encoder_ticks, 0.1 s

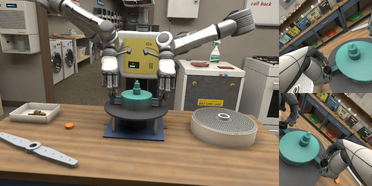R joints 117 58 -106 118 -107 56 -96, 551 -98 974, -1 -1 -100, 99 14 -1, 38, tips 14 23 134, 26 78 135, 7 78 135, -11 43 71. L joints 102 60 -98 139 58 -78 115, 552 112 973, -1 -1 -100, -99 -13 1, 38, tips 14 -23 134, 26 -78 136, 7 -78 135, -11 -44 71. Torso joints 631. Base. Camera 1382 57 1245, -95 -5 -31, -6 100 4
3377,2707,838,3389,834,2683,952,38,14,23,134,26,78,135,7,78,135,-11,43,71,3213,2735,937,3630,2710,1158,3353,38,14,-23,134,26,-78,136,7,-78,135,-11,-44,71,631,0,0,2048

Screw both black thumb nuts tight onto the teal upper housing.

3338,2773,834,3367,907,2518,624,39,14,23,134,26,78,135,7,78,135,-11,43,71,3241,2655,952,3593,2837,1011,3570,38,14,-23,135,26,-78,136,7,-78,136,-11,-44,70,631,0,0,2048
